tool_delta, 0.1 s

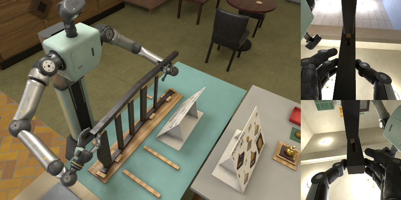R -250 956 681, 46 -37 81, -87 2 50, 28, tips 0 -14 145, 23 37 146, 0 32 146, -23 37 147. L 107 960 1257, -44 -64 -62, 82 -1 -57, 28, tips 0 15 145, 23 -37 147, 0 -31 147, -23 -37 147. Base. Camera 1375, 2 71 70, 100 -3 0

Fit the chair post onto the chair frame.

R503498499500500500485t500518492i500500500m500475493r500500500 L503501499500500500486t500483493i500500500m500524494r500500500 B500500500
